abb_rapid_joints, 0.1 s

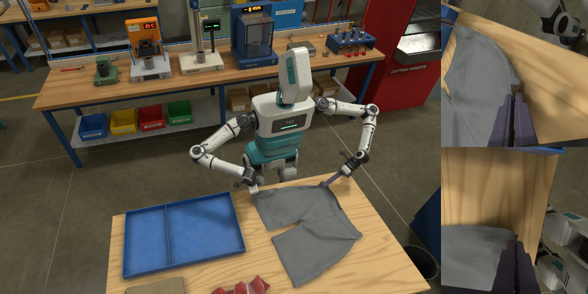R joints 48 71 -62 125 -90 83 -33, 297 -242 61, -19 25 -95, -97 9 22, 2. L joints 59 74 -86 112 120 -46 -134, 366 182 55, 1 -72 -70, -54 58 -61, 4. Torso joints 396. Base. Camera 1170 -635 1386, -69 16 -70, 27 96 -4
T_ROB_R: MoveAbsJ [48.1,70.6,-62.4,124.8,-89.8,83.2,-33.3], vmax, fine, tool0;
T_ROB_R: g_MoveTo 2.5;
T_ROB_L: MoveAbsJ [58.8,74.0,-86.0,111.6,120.0,-46.4,-133.7], vmax, fine, tool0;
T_ROB_L: g_MoveTo 3.9;
Set_torso [396.2];
Set_base [0.0,0.0,0.0];

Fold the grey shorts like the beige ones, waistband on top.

T_ROB_R: MoveAbsJ [51.3,69.2,-60.6,122.5,-85.6,88.3,-36.4], vmax, fine, tool0;
T_ROB_R: g_MoveTo 0.0;
T_ROB_L: MoveAbsJ [59.8,74.7,-85.4,111.7,120.9,-46.9,-128.5], vmax, fine, tool0;
T_ROB_L: g_MoveTo 3.2;
Set_base [-0.1,0.0,0.0];
